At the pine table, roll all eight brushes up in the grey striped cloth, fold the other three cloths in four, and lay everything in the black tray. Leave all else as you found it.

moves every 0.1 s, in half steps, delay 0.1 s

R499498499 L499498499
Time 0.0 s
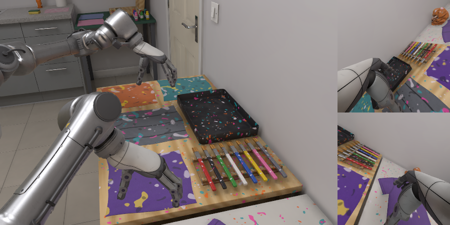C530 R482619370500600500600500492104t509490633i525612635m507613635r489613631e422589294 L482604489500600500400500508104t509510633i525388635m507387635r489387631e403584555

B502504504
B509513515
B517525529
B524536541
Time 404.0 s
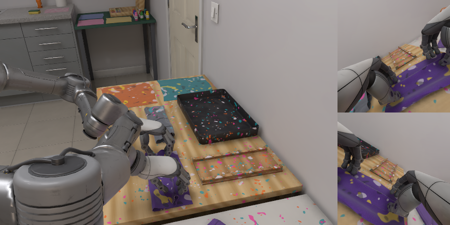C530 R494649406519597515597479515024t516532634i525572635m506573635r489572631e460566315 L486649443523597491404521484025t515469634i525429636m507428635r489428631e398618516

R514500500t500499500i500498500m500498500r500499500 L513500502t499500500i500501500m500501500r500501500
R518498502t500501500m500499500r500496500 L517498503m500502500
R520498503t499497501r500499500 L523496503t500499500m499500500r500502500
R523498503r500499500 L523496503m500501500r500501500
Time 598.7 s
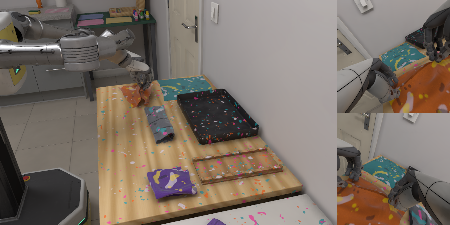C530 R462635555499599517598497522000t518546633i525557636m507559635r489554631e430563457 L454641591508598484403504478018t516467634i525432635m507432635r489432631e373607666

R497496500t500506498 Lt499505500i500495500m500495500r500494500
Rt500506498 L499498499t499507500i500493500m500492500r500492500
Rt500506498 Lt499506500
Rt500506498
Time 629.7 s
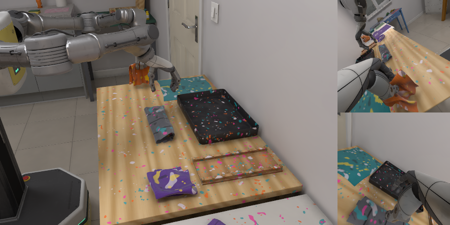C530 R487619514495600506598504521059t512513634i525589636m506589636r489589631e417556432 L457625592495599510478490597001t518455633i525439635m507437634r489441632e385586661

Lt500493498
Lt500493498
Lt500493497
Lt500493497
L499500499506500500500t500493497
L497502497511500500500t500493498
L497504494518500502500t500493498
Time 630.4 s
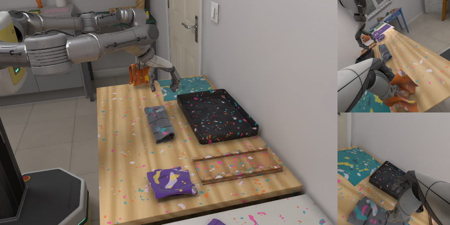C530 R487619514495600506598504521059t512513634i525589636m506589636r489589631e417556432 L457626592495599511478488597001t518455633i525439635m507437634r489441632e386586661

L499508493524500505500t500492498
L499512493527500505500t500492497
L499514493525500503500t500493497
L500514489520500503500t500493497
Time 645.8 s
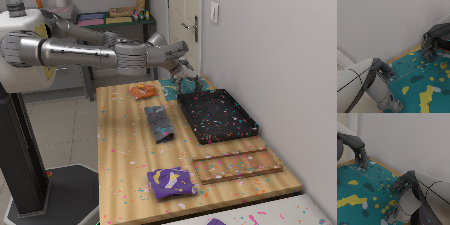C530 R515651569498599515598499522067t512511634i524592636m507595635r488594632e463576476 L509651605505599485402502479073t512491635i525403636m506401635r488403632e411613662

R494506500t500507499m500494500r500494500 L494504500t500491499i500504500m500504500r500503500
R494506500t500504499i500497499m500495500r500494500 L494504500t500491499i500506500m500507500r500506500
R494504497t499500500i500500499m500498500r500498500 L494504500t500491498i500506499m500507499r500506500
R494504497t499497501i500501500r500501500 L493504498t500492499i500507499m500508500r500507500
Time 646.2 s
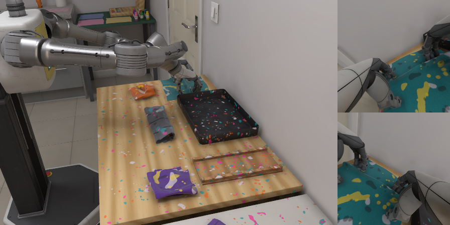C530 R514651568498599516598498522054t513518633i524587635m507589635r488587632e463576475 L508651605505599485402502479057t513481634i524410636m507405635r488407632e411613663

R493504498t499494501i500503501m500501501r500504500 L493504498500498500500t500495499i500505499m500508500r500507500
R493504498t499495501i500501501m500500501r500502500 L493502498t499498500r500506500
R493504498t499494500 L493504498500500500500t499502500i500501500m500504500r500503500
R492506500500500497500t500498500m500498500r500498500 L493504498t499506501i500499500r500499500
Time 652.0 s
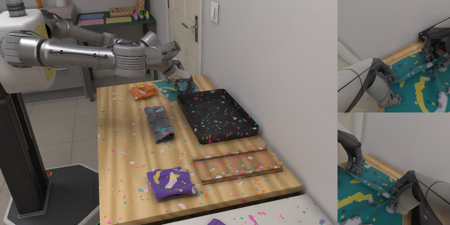C530 R509651567501599516597495522014t517539633i525570635m506568634r489565631e463576472 L498650603500598479402496478044t514479634i525420636m507416635r489419632e407615666

L493500498499500501500t500503500i500498500m500498501r500496500
Lt499505500i500495500m500495500r500495500
L496502498500500500500t499507500i500493500m500492500r500494500
L496502498500500497500t499507500i500493500m500491500r500494500
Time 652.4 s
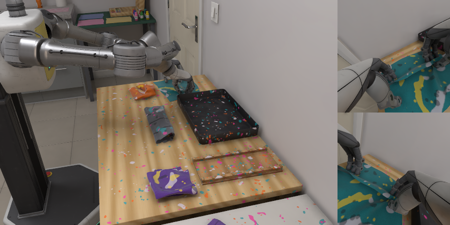C530 R509651567501599516597495522014t517539633i525570635m506568634r489565631e463576472 L498650603500598479403496478053t513483634i525415636m506413635r489414632e406615666

L497504500500500494500
L497504500502500490500m500495500r500497500
L497504500502500490500r500499500
L497504500502500493500m500498500
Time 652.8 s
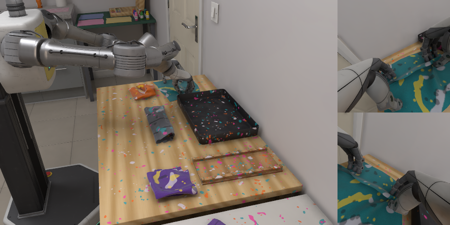C530 R509651567501599516597495522014t517539633i525570635m506568634r489565631e463576472 L497651602506598480402501478065t512489634i525410636m507406635r489409631e404617667

L499502499500500494500m501500500
Lt500497500i500501500m500500501r500502500
Lt500492500i500504500m500502500r500504500
Lt501487500i499506500m499504500
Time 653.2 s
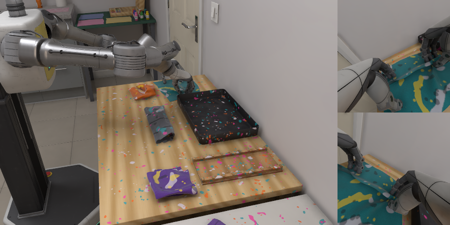C530 R509651567501599516597495522014t517539633i525570635m506568634r489565631e463576472 L497651602509598480402504478065t512489634i525411636m507405636r489410631e403618667

Lt501488499
L499504501501500499500t499504500i500496500m500503500r500497500
L499502501t498510500
Lt498513500
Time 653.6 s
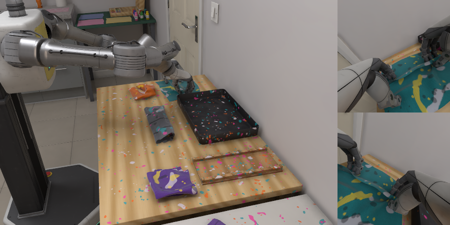C530 R509651567501599516597495522014t517539633i525570635m506568634r489565631e463576472 L497651602509598480403504478054t513481634i524412636m506409635r489411631e403618667

L500504500t498511500
Lt499508500
hold
Lt499505500
hold
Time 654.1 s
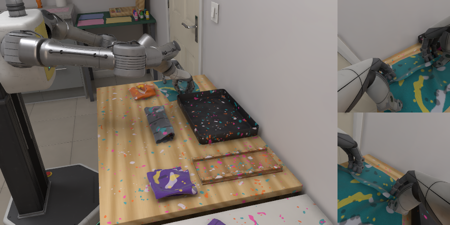C530 R509651567501599516597495522014t517539633i525570635m506568634r489565631e463576472 L497651602509598480403504478066t512491634i525409636m507409635r489409631e403618667

Lt500503500
hold
Lt500502500
Lt500501500
hold
Lt500501500
Lt500499500
Lt500498500i500502500m500501500r500501500
L500506500t500497500i500501500r500504500
L501504501t500492500i500504500m500502500r500505500
L503504500t501486500i500506500m500504500r500505500
L504504502t501489500i500505500
L504504502t501486499i500507499m500506499r500504500
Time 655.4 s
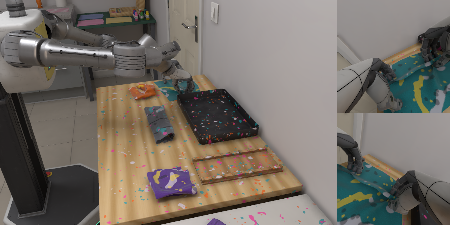C530 R509651567501599516597495522014t517539633i525570635m506568634r489565631e463576472 L498651602508598480402504478058t512487634i525413636m507411635r489414631e403618667

Lt501488498i500507499m500506499r500506500
L504502502t500491499m500506499r500506500
L504502502500500497500t500496500i500504500m500505500r500506500
L503502500t499500500r500506500
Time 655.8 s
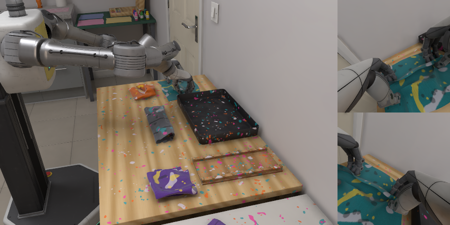C530 R509651567501599516597495522014t517539633i525570635m506568634r489565631e463576472 L499651603509598480402504478037t515473633i525421635m507418634r489419631e404618666

Lt499501500
L503504500t499503500i500499500r500501500
L503502500501500499500t499504501r500498500
L503502500t499504501i500498500r500497500
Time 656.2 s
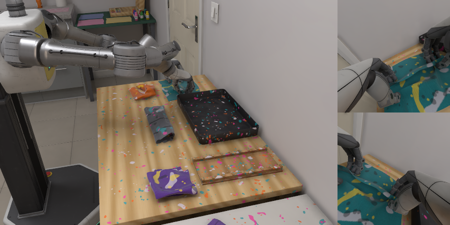C530 R509651567501599516597495522014t517539633i525570635m506568634r489565631e463576472 L500651603510598480403505478035t515474633i525423635m507421635r489424631e404618666

L504504502t500502501i500500501m500501500r500499500
L504504502t500498500i500502500m500500501r500504500
L504504502t500492499i500505499m500501500
L504504502t501488498i499507499m500503500r500504500
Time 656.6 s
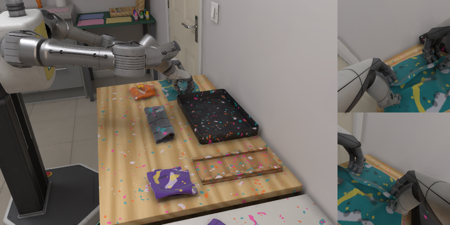C530 R509651567501599516597495522014t517539633i525570635m506568634r489565631e463576472 L500651603510598481403506478038t514476634i525422636m507422635r489422631e404618666

Lt500492499i500503499m500502499
L503502500t500492499i500504500m500504500r500502500
L503500500t500494499i500504499r500503500
L503502500t500495499m500503500
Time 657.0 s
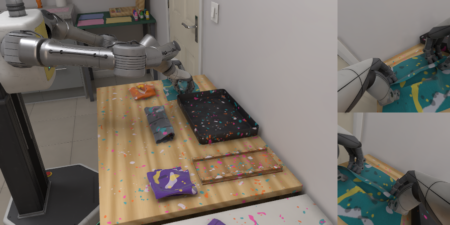C530 R509651567501599516597495522014t517539633i525570635m506568634r489565631e463576472 L501651603510598481403506478023t516466632i525428634m507424634r489427631e404618666

L503502500t499496499i500504499m500504499r499503500
Lt499497500
Lt499499500i500502500r500502500
Lt499501501i500500501r500503500
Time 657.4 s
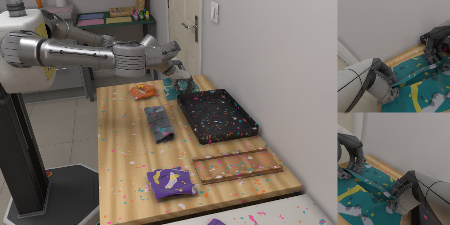C530 R509651567501599516597495522014t517539633i525570635m506568634r489565631e463576472 L502651603510598481403506478013t517460631i524433633m507428634r489430631e405618665

Lt499503501i500499501m500501501
Lt499504501i500498501
Lt499504501r500503500
Lt499504501
Lt499504501
Lt499504501
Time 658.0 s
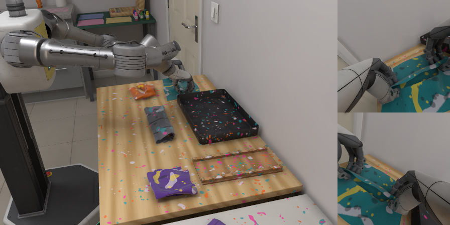C530 R509651567501599516597495522014t517539633i525570635m506568634r489565631e463576472 L502651604510598481403506478016t516463633i524431635m507430635r489434631e405618665

hold
Rm500501501 Lt499504501i500499500
R496506498t499496501r500501500 L499500499t499505501m500499500r500499500
R496504498t499495501i500499500r500502500 L499498499501498501500i500499501m500500501r500495500
R496504498500500500500t499494501m500500501r500504500 Li500498501m500499501r500496500
Rt499496501i500500501r500502500 L500498500501500501500t500499500i500501500m500501500r500501500
R497504500t499498501m500502501 Lt500493499i500504499m500502499
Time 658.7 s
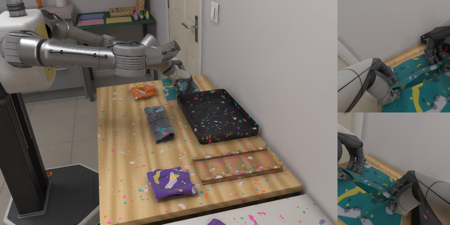C530 R509651567502599517597495522016t516537634i524569635m506568635r489567631e463576472 L502651603510598482403505478021t516466633i524430635m507429635r489430631e405618665

Rt500503499i500499499m500501500r500497500 L500500500t501491498i500505498m500503499r500504500
Rt501508498i500495498m500498500r500496500 Lt500492498i500504499
Rt501510497i500494498m500497499 Lt500495499m500502500
Rt500508498 L500498500503500500500t499497500i500502500r500501500
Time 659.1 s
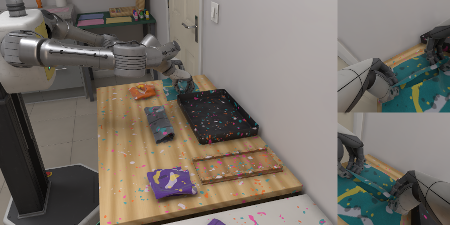C530 R509651567501599516597495522010t517541633i525567634m506568634r489565631e463576472 L502651604509598482403505478008t517458631i524435634m507432634r489434631e406617665

Rt500504499 Lt499498500m500502500
R499502499t499503499 Lt499498500i500502500m500502500r500502500
Rt499503499 Lt499498500i500502500m500503500r500503500
Rt499503499 Lt499498500i500502500
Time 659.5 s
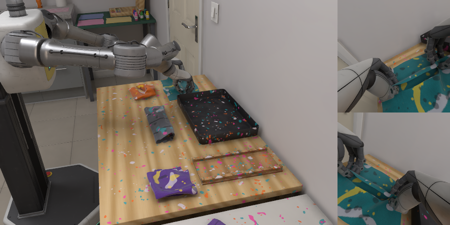C530 R509651567502599516597495522005t518544632i525565634m506566634r489564631e463576472 L502651604509598483403505478004t518455632i524437634m507434635r489436631e406617665

Rt499503499i499498500 L500498500t499497499i500502499m500502499r500502500
Rt499503499 Lt499497499i500503499m500502499r500502500
Rt499503499r500499500 Lt499497499
Rt500504499i500498499m500499500 L499500501501500501500t499498499
Rt500504499 Lt499498499i499502500
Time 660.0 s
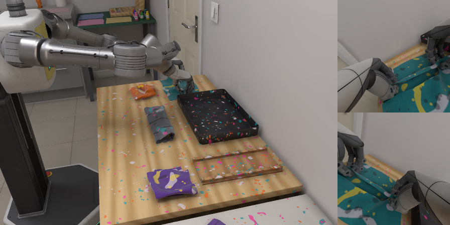C530 R509651567501599516597495522005t518544632i524564634m506566634r489563631e463576472 L503651604509598483403505478000t518454632i525438634m507436634r489439631e406617665

Rt500504499 Lt499498499
Rt499503499 L499498499t499498499m500501500
Rt499503499i500498500 Lt499497499
Rt499503499 Lt499497499
Rt500503499m500499501 Lt499497499
Rt500504498i500497499m500498500 Lt499497499i500502499m500501500r500501500
Rt500504498 Lt499497499
R497504500500500503500t500504499r500499501 Lt499497499
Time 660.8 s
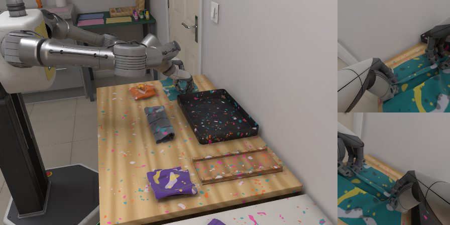C530 R509651567502599516597495522003t518545632i525564634m506565634r489563631e463576472 L503651604508598484403505478000t518454632i524439634m507437634r489439631e406617664

Rt500504499 Lt499497500
Rt500504499 Lt499497500
R496504498500500500500t500504498 Lt499497499
Rt500504498 Lt500496499i500503500m500502500r500501500
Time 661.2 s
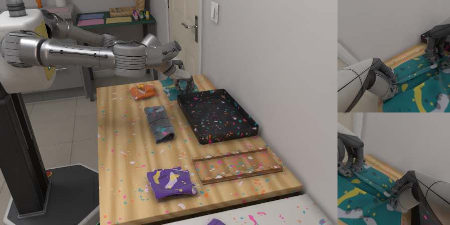C530 R509651567501599516597496522003t518545632i525564634m506565634r489562631e463576472 L503651604508598484403505478000t518454632i524438634m507437634r489440631e406617664

Rt500504499 Lt500496499
R497498500t500504499 L499494501t500496499
R499492501t500504499 L500488500t500495498i499504498m500503499r500501500
R500482500t500504499 L500478500t500495498r500502500
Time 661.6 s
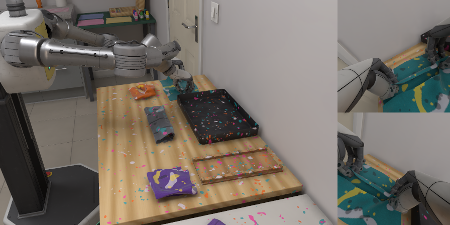C530 R509651567501599516597496522003t518545632i525564634m506565634r489562632e463576472 L503651604508598484403505478000t518454633i525439635m507438635r489441631e406617665

R503470500t500504499 L500470500t500495498i499504499
R501462501501500499500t500504499 L501462501t500495498
R503458503t500504498 L503460503t500495498
R504460502t500504498i499497499m500498500 L503460503t500494498
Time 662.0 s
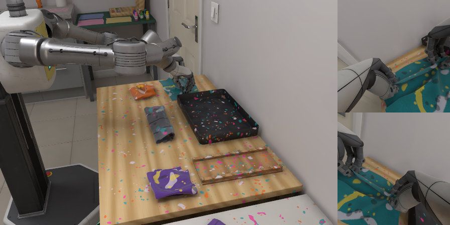C530 R510645568501599517597495522002t518546632i525563634m506564634r489562632e463572472 L503644604508598484403505478000t518455632i524439635m507439634r489443631e408613665

R507460502t500504498 L504460502t500494498
R508460503t500504499 L507460502501500499500t500494498
R511460503501500499500t500504499 L508460503t500494498
R517456506t500504499 L514456506500500497500t500494498
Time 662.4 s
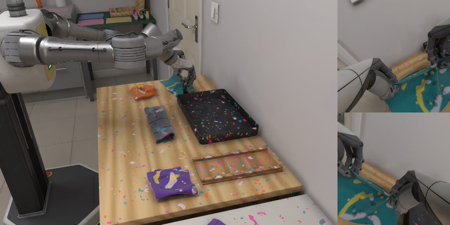C530 R511638568501599517597495522002t518546632i524563634m506564634r489562632e463568472 L505637605509598484403505478000t518455633i524439635m507439634r489443631e410610665

R520454506500500497500t500504499r500499500 L518454507500500497500t500494498e517470498
R524452508502500496500t500504499 L521452508502500496500t500494498e520464498
R524452508502500496500t500504499 L524452508t500494498e521466493
R525454506t500504499 L524454508502500496500t500494498
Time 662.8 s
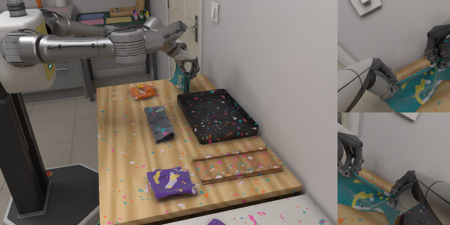C530 R516629570503598518597493522001t518546632i524563634m506564634r489561632e463564473 L509628606511598485403507478000t518455633i524439635m507439634r489443631e413604666

R524456508500500497500t500505498 L524456508t500494498
R522462506502500496500t500505498i500496499 L521462508502500496500t500494498
R520468506502500496500t500505498 L518466505t500494498
R513474505t500504498 L514474503t500494498
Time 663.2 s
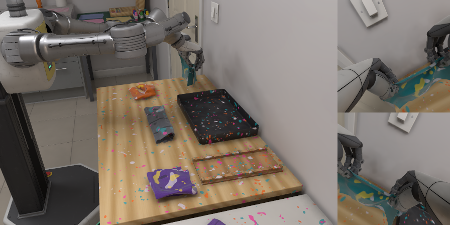C530 R522620571505598518597491522001t518546632i524563634m506564634r489561632e463561475 L514620608513598486403509478000t518455633i524439635m507439634r489443631e416598664

R508482503t500505498 L508482503t500494498
R503492500t500505498 Lt500494498
R500496500t500505499m500498500 Lt500494498
Rt500505499 Lt500494498
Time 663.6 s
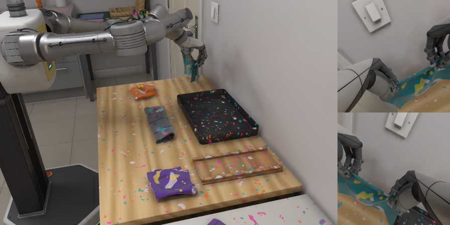C530 R524617572506598518597490522001t518546632i525563634m506564634r489561632e463560476 L517616609513598486403510478000t518454633i524439635m507439634r489443631e418596664

Rt500505498 Lt500494498
Rt500506498m500498499r500499500 Lt500494498
Rt500506498i499496499 Lt500494498
Rt500506498 Lt500494498
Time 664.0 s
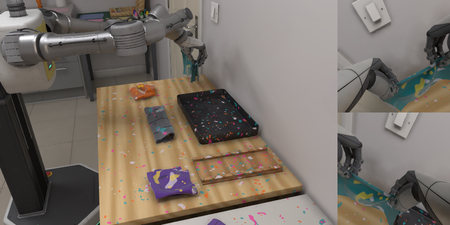C530 R524616572506598518597490522001t518546633i525563634m507563635r489560632e463560476 L517616609513598486403510478000t518454633i524439635m507439634r489443631e418596664

Rt500506498 Lt500494498
Rt500506498 Lt500494498
Rt500506498 Lt500494498i500505499
Rt500506498 Lt500494498
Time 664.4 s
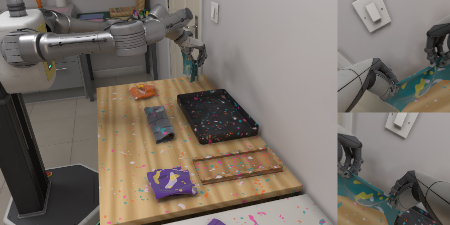C530 R524616572506598518597490522001t518546633i524563634m507563635r489560632e463560476 L517616609513598486403510478000t518454633i524439635m507439634r489443631e418596664

Rt500506498 Lt500494498
Rt500506498 Lt500493498i499505498m500503500
Rt500506498 Lt500493498r500501500
Rt500506498 Lt500493497
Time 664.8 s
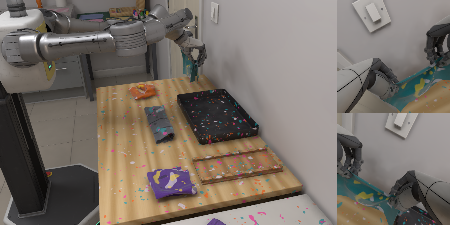C530 R524616572506598518597490522001t518546633i524563634m507563635r489560632e463560476 L517616609513598486403510478000t518455633i525440635m507439635r489443631e418596664

Rt500506498 Lt500492497
Rt500506498 Lt500492497
Rt500506498 Lt500492497
Rt500506498 Lt500492497
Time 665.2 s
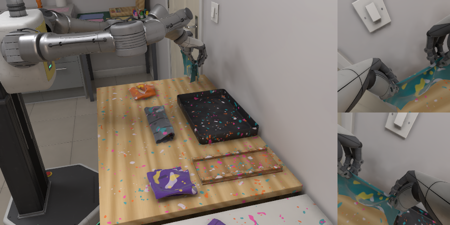C530 R524616572506598518597490522001t518546633i524563634m507563635r489560632e463560476 L517616609513598486403510478000t518455633i524440635m507439635r489444631e418596664

Rt500506498 Lt500492497
Rt500506498 Lt500492497
Rt500506498r500499500 Lt500492497
Rt500506498 Lt500492497
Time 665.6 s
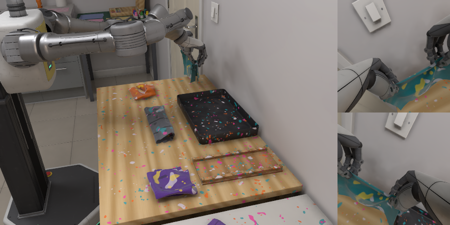C530 R524616572506598518597490522001t518546633i524563634m507563635r489560632e463560476 L517616609513598486403510478000t518455633i524440635m507439635r489444631e418596664

Rt500506498 Lt500492497
Rt500506498 Lt500492497
Rt500506498m500497499 Lt500492497
R497500500500500497500t500506498 L497498500500500497500t500492497
R496502498500500494500t500506498 L496500498502500493500t500492497
R496506498502500490500t500506498i500495499 L496506498503500492500t500492497
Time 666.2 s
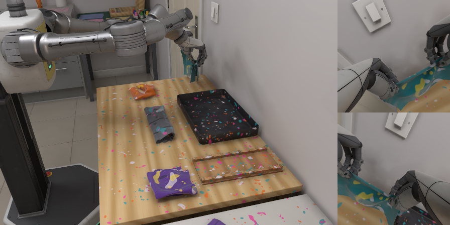C530 R524617572507598518597489522001t518546633i524563634m507563635r489559632e463560476 L517616609514598486403511478000t518455633i524440635m507439635r489444631e417596664

R493510498503500486500t500506498 L496514498505500487500t500492497
R493514498503502483500t500506498 L493518498503500483500t500492497
R493518498503502483500t500507497 L493520498503500483500t500492497
R493518498503500486500t500507497 L492520497503500483500t500492497
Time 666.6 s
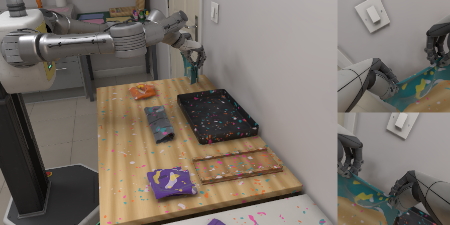C530 R524619572516597520596480521001t518546633i525562635m507563635r489559632e463561474 L517619609523597488404520478000t518455633i524440635m507439635r489444631e415601665

R489520497502500487500t500507497 L490520496503500486500t500492497
R485520495503500489500t500507498 L485520495503500489500t500492497
R479520495502500490500t500507498 L479520495502500490500t500492497
R476520495502500490500t500507498 L476522495500500492500t500492497
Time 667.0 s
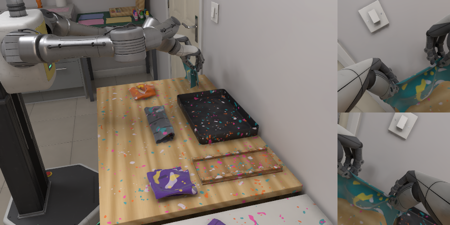C530 R523623572525594522593470521001t518546633i525562635m507563635r489559632e463564472 L515623608532594491407530479000t518455633i524440635m507439635r489444631e411607666

R472522497500500492500t500507497 L473524495502500493500t500492497e481524507
R470524495502500493500t500507497r500499500 L472524494502500493500t500492497e482524504
R470524492502500493500t500507497 L470524492502500493500t500492497e479526504
R470524492t500507497 L470524492500500494500t500492497
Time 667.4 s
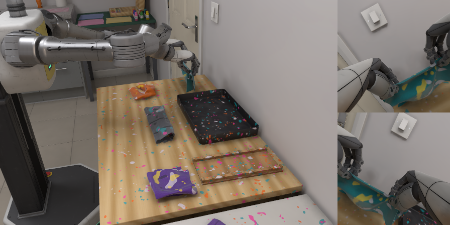C530 R518628571531592523591464520001t518546633i525562635m507563635r489559632e462567470 L510628607538592492409536479000t518455633i524440635m507439635r489444631e406613667

R470524492502500496500t500507498 L469522494502500496500t500492497
R469524494502500496500t500507498 L470524495502500496500t500492497
R469522494t500507498 L472524494502500496500t500492497
R469522494500500497500t500507497 L470524492500500497500t500492497
